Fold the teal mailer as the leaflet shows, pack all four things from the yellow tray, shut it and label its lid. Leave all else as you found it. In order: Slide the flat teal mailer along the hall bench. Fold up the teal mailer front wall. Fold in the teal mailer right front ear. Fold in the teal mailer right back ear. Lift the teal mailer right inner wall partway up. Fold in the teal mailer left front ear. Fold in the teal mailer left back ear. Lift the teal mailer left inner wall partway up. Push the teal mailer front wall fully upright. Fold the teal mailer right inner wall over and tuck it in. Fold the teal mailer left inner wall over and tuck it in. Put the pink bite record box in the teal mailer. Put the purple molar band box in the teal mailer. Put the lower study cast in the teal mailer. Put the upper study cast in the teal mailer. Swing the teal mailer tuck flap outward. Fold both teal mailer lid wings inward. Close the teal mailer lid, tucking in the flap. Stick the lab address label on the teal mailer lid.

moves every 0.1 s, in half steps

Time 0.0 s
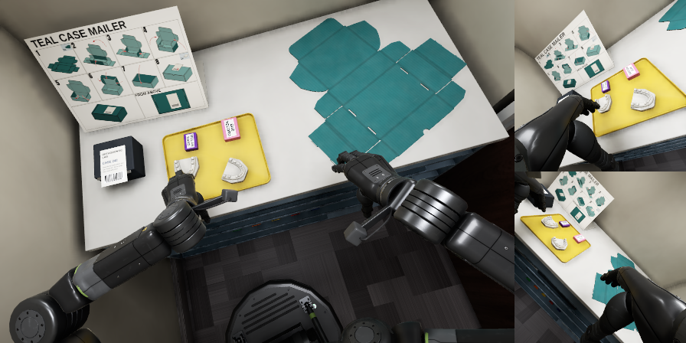C570 R535659294500600500456500590096t515488623i521606624m504606625r487607622l472604602e607619224 L444679296500600500544500410096t515512623i521394624m504394625r487393622l472396602e389644232

R498498498 L500498498
R498494496 L500494498
R500484496e508500507 L500482496e504504502
R500470496502500500500e513494513 L500468496502500500500e508502500
R500458496e515480515 L500458496e512492497
R500450496e511470513 L500452496e514482495
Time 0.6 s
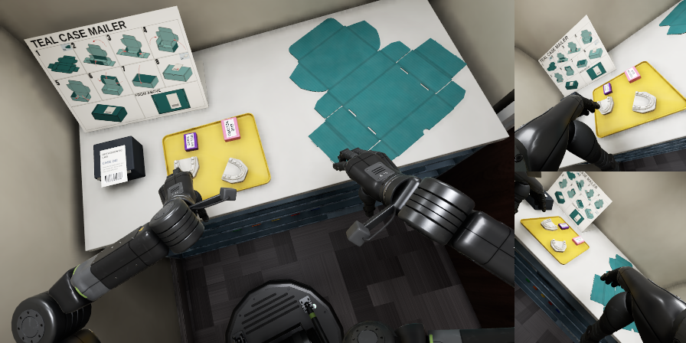C570 R535654294500600500456500590096t515488623i521606624m504606625r487607622l472604602e609617226 L445673296500600500544500410096t515512623i521394624m504394625r487393622l472396602e390644232

R500444496e509464511 L498444496e514476495
R498446498e507464510 L498446498e514472495
R498454498e506464508 L498454498e512472495
R498462498e506464506 L498462498e510474493
R498458498e506462506 L498460498e512472493
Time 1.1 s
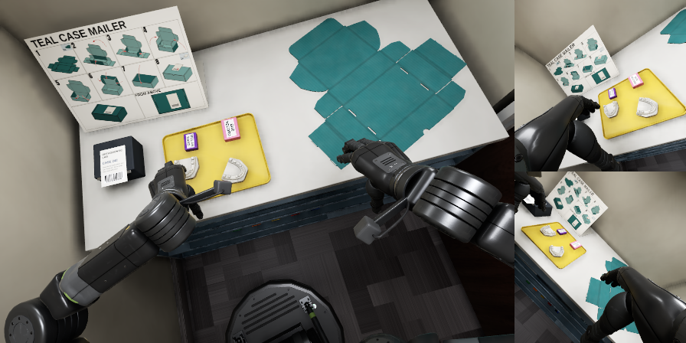C570 R535642293500600500456500590096t515488623i521606624m504606625r487607622l472604602e610607228 L445661296500600500544500410096t515512623i521394624m504394625r487393622l472396602e393637230

R498454498e504458506 L500458498e512468495
R498454500e504458504 L500456500e512468495
R498456500e504460504 L498456500e510468495
R498460498e504462504 L498462498e510470495
R498456498e502458504 L498456498e510468495
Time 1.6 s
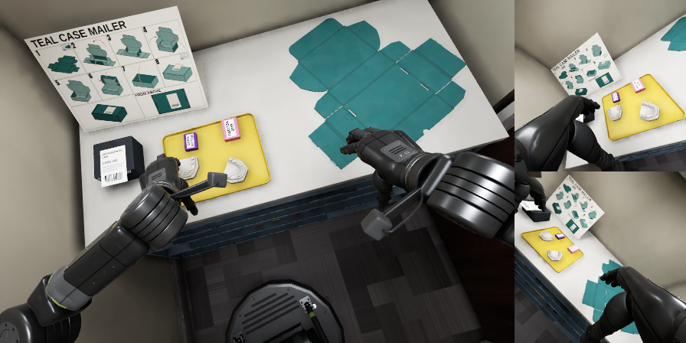C570 R535631293500600500456500590096t515488623i521606624m504606625r487607622l472604602e611597229 L445650296500600500544500410096t515512623i521394624m504394625r487393622l472396602e395629229

R496454500e502458504 L498456498e510468497
R496458500e502462506 L496458500e510470497
R498458500e502462506 L496460500e510474499
R498454500e502460504 L498456500e512472499
R498454500e502460506 L500458498e512472501
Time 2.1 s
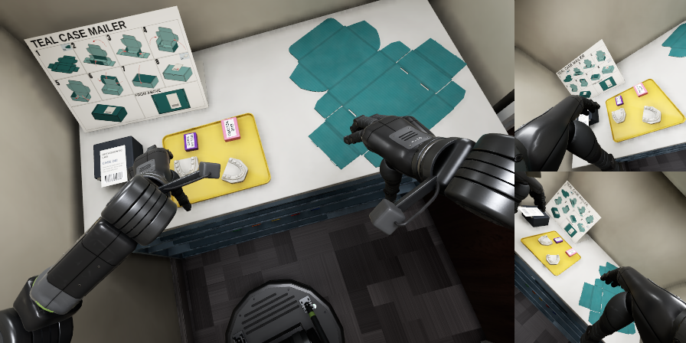C570 R535620294500600500456500590096t515488623i521606624m504606625r487607622l472604602e611586230 L444640296500600500544500410096t515512623i521394624m504394625r487393622l472396602e397622228

R498458498e502462506 L498458498e512476501
R498462498e504466508 L498462498e512480501
R496472498e504476508 L498474498e512488501
Re502490508 L498486498e512502503
R498494498 Le508508504
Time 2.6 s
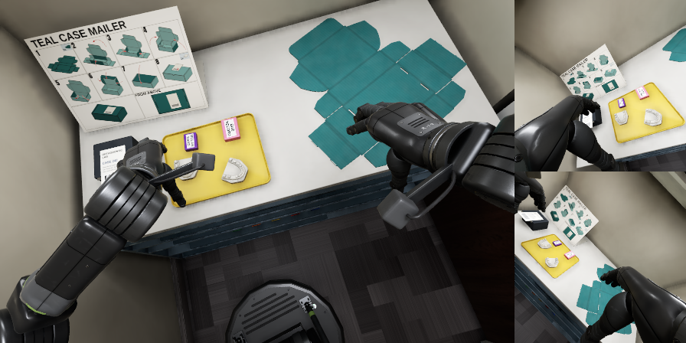C570 R534612294500600500456500590096t515488623i521606624m504606625r487607622l472604602e612578232 L444632296500600500544500410096t515512623i521394624m504394625r487393622l472396602e400618228

hold
R500494496500500500500 L498496498500500500500
R498494496
R498496498
hold
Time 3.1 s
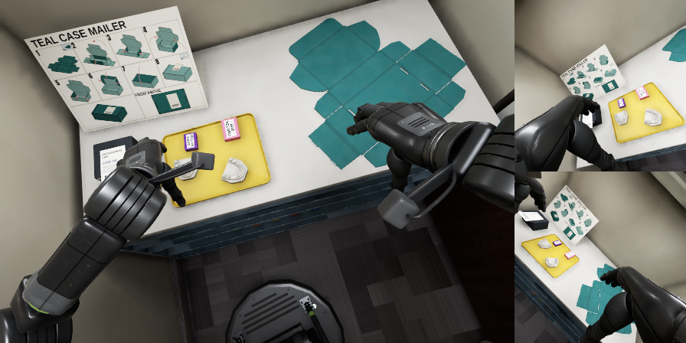C570 R535612294500600500456500590096t515488623i521606624m504606625r487607622l472604602e612578232 L444632296500600500544500410096t515512623i521394624m504394625r487393622l472396602e400619228

R498498500
R498502504500498500500 L500498498
R500510508e507524514
R501516514502496502500e507538522
R501524520502494502500e510548525
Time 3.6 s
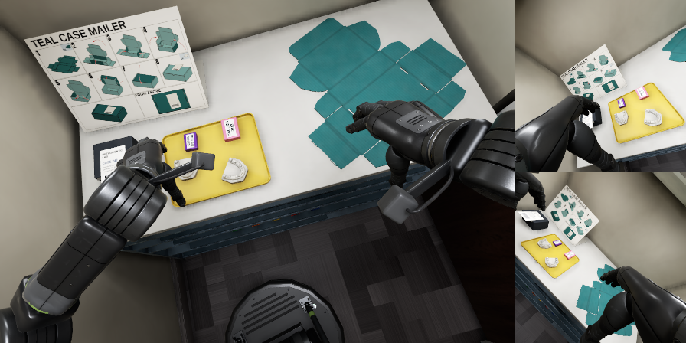C570 R535615296499600500455499589096t515488623i521606624m504606625r487607622l472604602e613582234 L445632296500600500544500410096t515512623i521394624m504394625r487393622l472396602e400619228

R500530526504494502500e508556530
R498540530504494502500e506564534
R496546532504494502500e504576536
R492552533504492502500e500586538
R488560535504492504500e496598538
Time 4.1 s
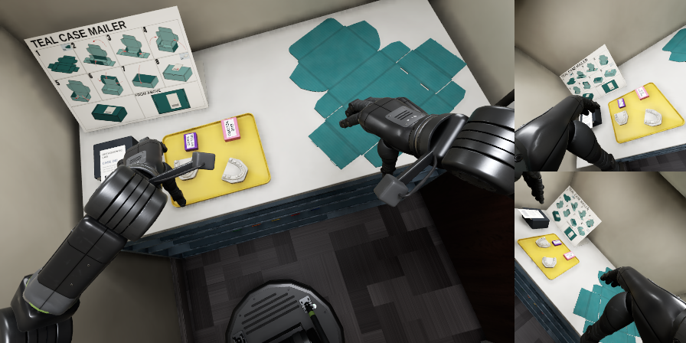C570 R535625304497600503450496586096t515488623i521606624m504606625r487607622l472604602e614599243 L445632296500600500544500410096t515512623i521394624m504394625r487393622l472396602e400619228

R482566535506492504500e488602537
R476572534506492504500e480608535
R470578530506494502500e474612532
R464582528506494502500e464618528 L498498496
R455584523506492504500e455620521
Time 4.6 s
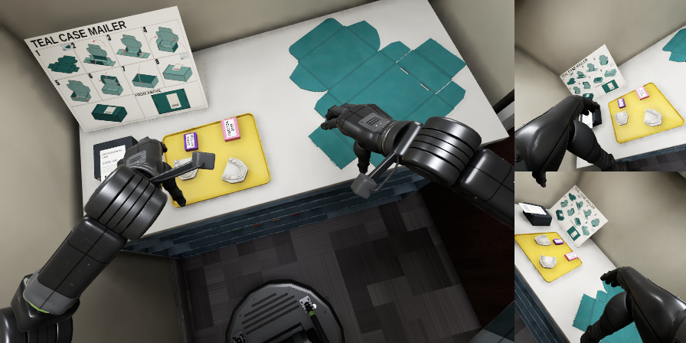C570 R529645313494600507444491583096t515488623i521606624m504606625r487607622l472604602e608626251 L445632296500600500544500410096t515512623i521394624m504394625r487393622l472396602e400619228

R449584515504492504500e449616513
R444584507504494502500e442614506
R440580502506496502500e434610500
R436576496504496502500e430604494
R429572490504494502500e425598489
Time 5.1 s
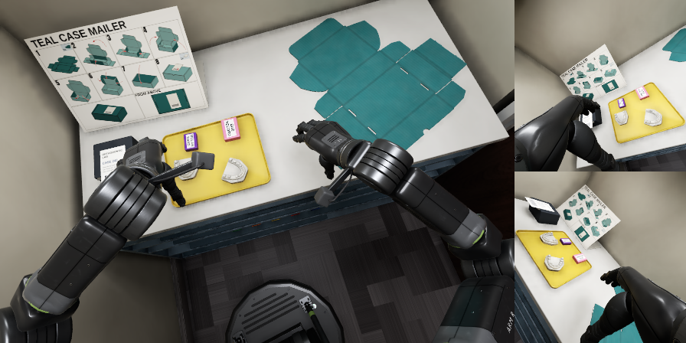C570 R514666316491599510440487579096t515488623i521606624m504606625r487607622l472604602e593655253 L444632296500600500544500410096t515512623i521394624m504394625r487393622l472396602e400619228

R427564486504494502500e423588483
R429556482504496502500e420580477
R431548478504498502500e422572475
R432542476502498502500e424562473
R436536474502496500500e430552474
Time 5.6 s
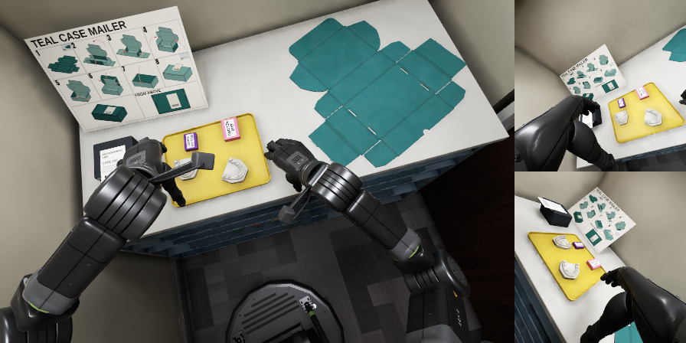C570 R497681312489599512438484577096t515488623i521606624m504606625r487607622l472604602e573675248 L444632296500600500544500410096t515512623i521394624m504394625r487393622l472396602e400619228

R442526475e436542474
R449522477502498500500e442536475
R457514479502498502500e452528477
R465510482e463522480
R473504486e471514486
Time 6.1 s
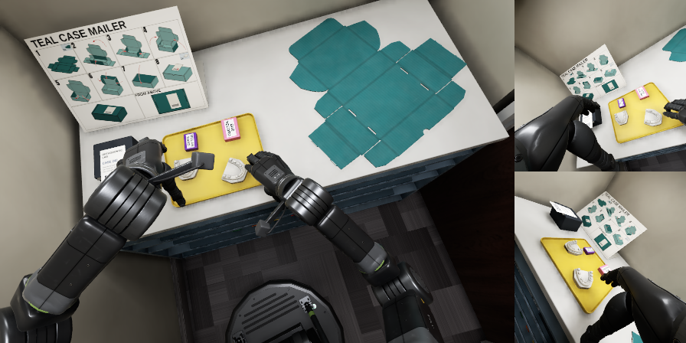C570 R484687307488598513436482575096t515488623i521606624m504606625r487607622l472604602e559683242 L444632296500600500544500410096t515512623i521394624m504394625r487393622l472396602e400619228

R483502489e481508491
R492500493e492504494
Re496502498
hold
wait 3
R498494496
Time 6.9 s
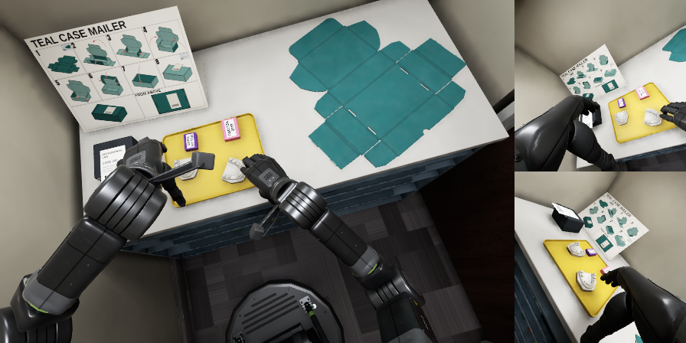C570 R482687306488598513436482575096t515488623i521606624m504606625r487607622l472604602e556684241 L444632296500600500544500410096t515512623i521394624m504394625r487393622l472396602e400619228

hold
hold
hold
B500498499
B500492496
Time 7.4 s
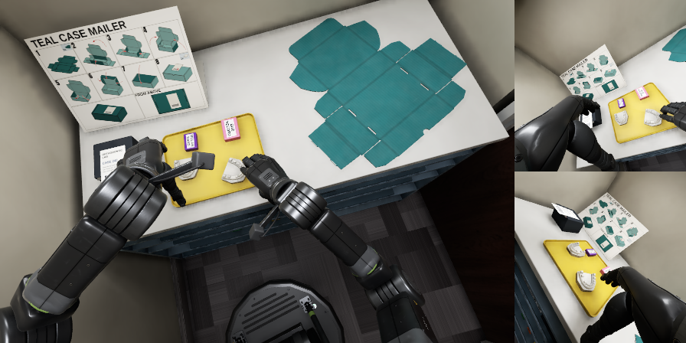C570 R482687306489598513436482575096t515488623i521606624m504606625r487607622l472604602e556684241 L445632296500600500544500410096t515512623i521394624m504394625r487393622l472396602e401619228

B499484492
B499475487
B498466483
B498459479
B497452476
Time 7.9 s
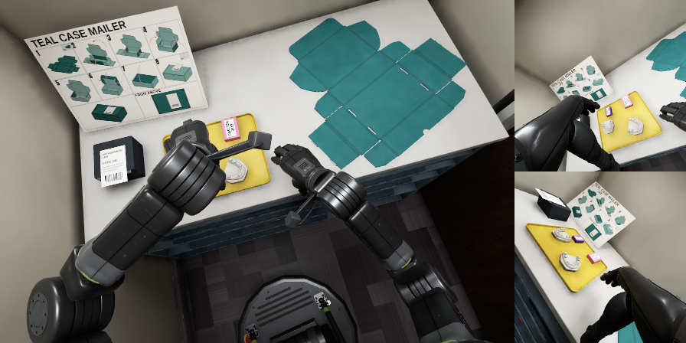C570 R506687313489598514441482579096t515488623i521606624m504606625r487607622l472604602e573684243 L468632306500600500538500408096t515512623i521394624m504394625r487393622l472396602e417619239

B497448474
B497444472
B497442470
B496440469
B496439469
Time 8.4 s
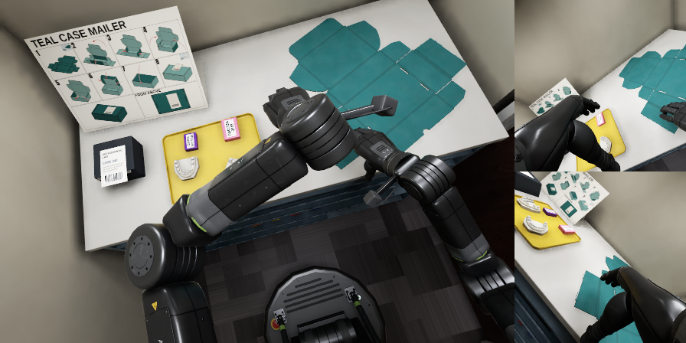C570 R545687321491598515449482584096t515488623i521606624m504606625r487607622l472604602e608684245 L506632318500600500529500404096t515512623i521394624m504394625r487393622l472396602e452619258

B496440470
B496442471
B497446473
B497451475
B498456477
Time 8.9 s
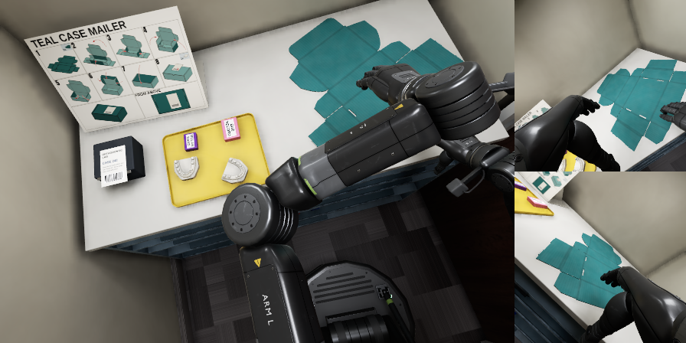C570 R592687326492598516459482589096t515488623i521606624m504606625r487607622l472604602e642684243 L553632327500600500518500402096t515512623i521394624m504394625r487393622l472396602e489619272

B498463481
B499470485
B499479489
B499488494
hold
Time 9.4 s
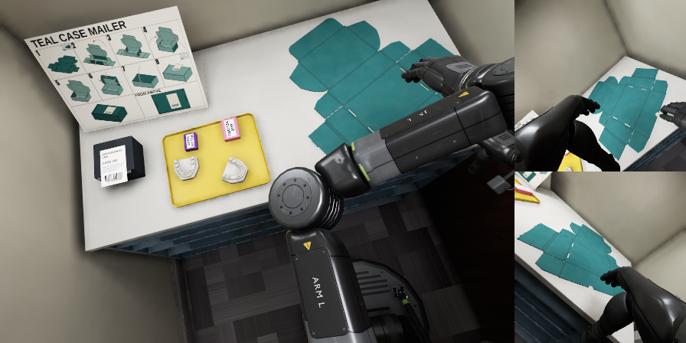C570 R609687326493598516463482591096t515488623i521606624m504606625r487607622l472604602e659684241 L571632329500600500514500401096t515512623i521394624m504394625r487393622l472396602e506619278

hold
hold
hold
hold
hold
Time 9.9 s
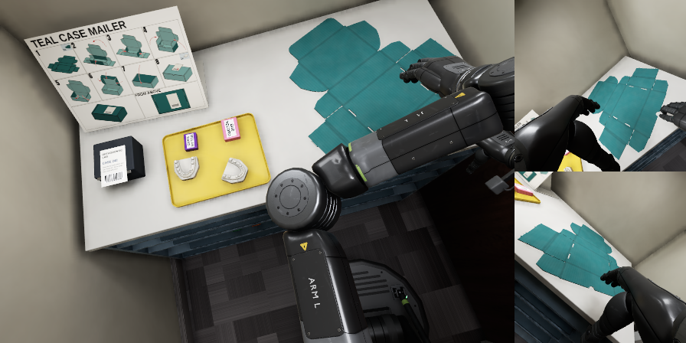C570 R609687326493598516463482591096t515488623i521606624m504606625r487607622l472604602e659684241 L570632328500600500514500401096t515512623i521394624m504394625r487393622l472396602e507619278

hold
hold
hold
L469528482504500500500e457508489
L442558467506502500500e420524475
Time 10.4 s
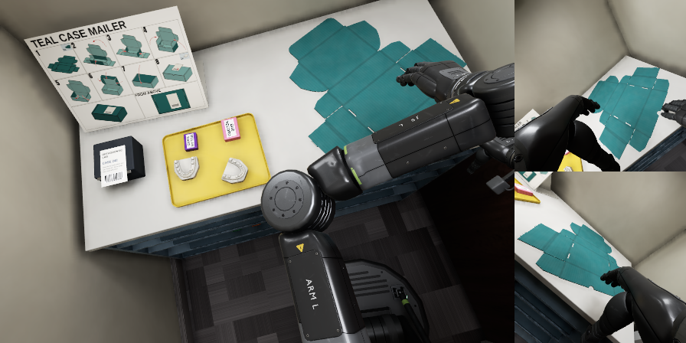C570 R609687326493598516463482591096t515488623i521606624m504606625r487607622l472604602e659684241 L569634328500600501514501401096t515512623i521394624m504394625r487393622l472396602e504619277

L423576459506502502500
L421574459506502500500
L423576459506500500500
L425574460506500502500
L427574460506502502500
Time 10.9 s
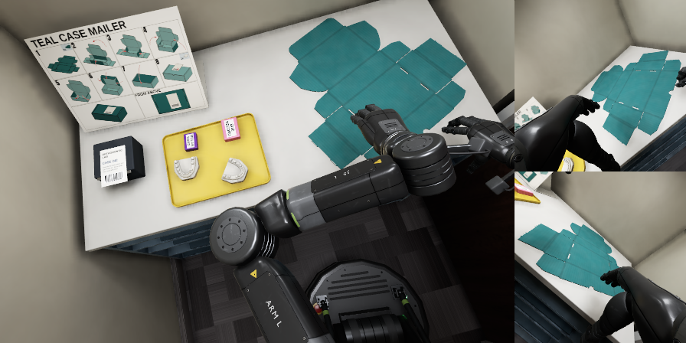C570 R609687326493598516463482591096t515488623i521606624m504606625r487607622l472604602e659684241 L547655317499600508513508401096t515512623i521394624m504394625r487393622l472396602e481632265

L427574460508502502500e421536427
L425576460508502502500e423534419
L425574460506500502500e429538412
L425574460506500502500
L425574460506500502500
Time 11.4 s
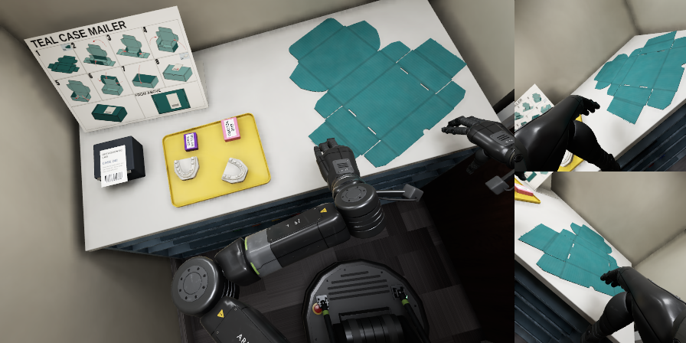C570 R608687326493598516463482591096t515488623i521606624m504606625r487607622l472604602e659684241 L529675308498599514511514402096t515512623i521394624m504394625r487393622l472396602e463641245

L427574460508502500500
L432570462506502500500
L456546475
L483516491502500502500
hold
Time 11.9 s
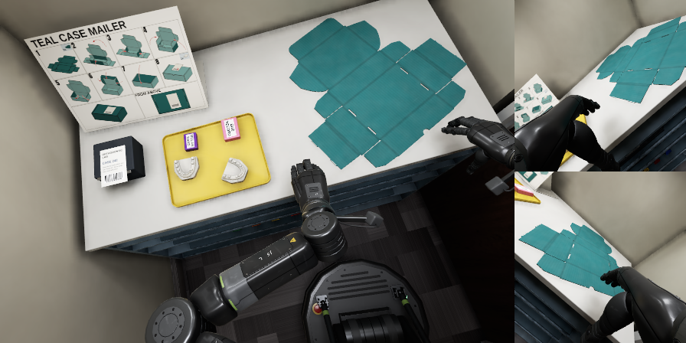C570 R608687325493598516463482591096t515488623i521606624m504606625r487607622l472604602e659684241 L517687302498598518510518402096t515512623i521394624m504394625r487393622l472396602e453642227

hold
hold
hold
hold
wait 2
Lt505497501i500497499m500499500
